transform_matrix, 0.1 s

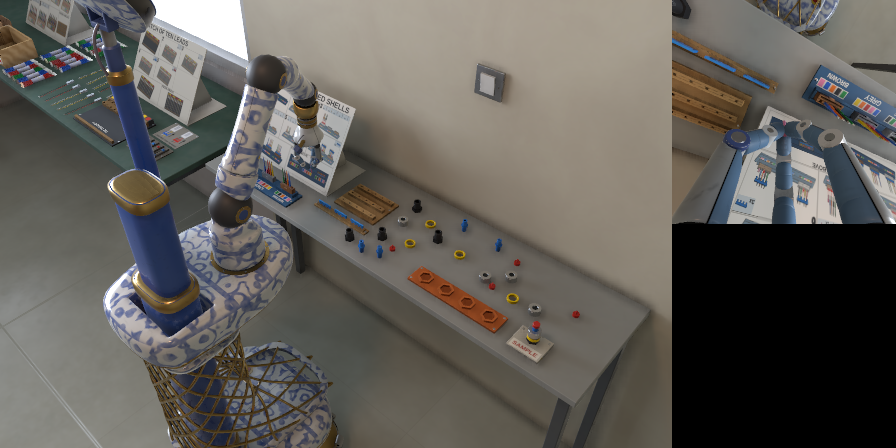R 463 138 919, 0 0 -100, 7 100 0, 1, tips 0 -8 146, 8 4 146, -8 4 146. Base. Camera -623 -1099 2099, 52 55 -66, 70 -72 -4
matrix: -0.998 0.066 0.001 0.463 0.066 0.998 -0.003 0.138 -0.002 -0.003 -1.000 0.919; gripper: 0.001; thumb: 0.000 -0.008 0.146; index: 0.008 0.004 0.146; middle: -0.008 0.004 0.146
base: 0.000 0.000 0.000

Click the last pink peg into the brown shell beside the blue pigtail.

matrix: -1.000 0.022 0.002 0.433 0.022 1.000 -0.003 0.179 -0.002 -0.003 -1.000 0.915; gripper: 0.000; thumb: 0.000 0.001 0.142; index: -0.003 -0.002 0.139; middle: 0.004 -0.002 0.139
